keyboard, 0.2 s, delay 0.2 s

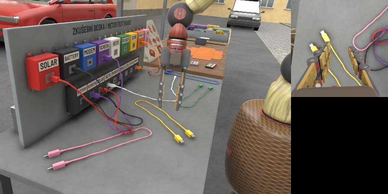R 106 314 698, -3 97 -22, -100 0 9, 40. Base. Camera 435, 3 39 92, 100 -8 0

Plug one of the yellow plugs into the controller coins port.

> d23 f12 w6 q9
